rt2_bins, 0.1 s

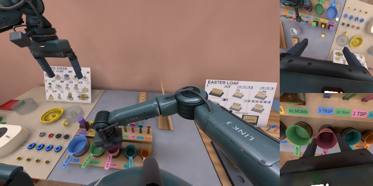R 303 158 74, -1 0 -100, 30 -95 -1, 60. L 420 332 401, -1 0 -100, 0 100 0, 110. Base. Head 5 38. Camera 115 8 569, 79 7 -61, 9 -100 0

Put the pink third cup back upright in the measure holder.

0 128 128 126 127 129 128 139 128 128 128 128 128 128 0 128 128 128 128 128
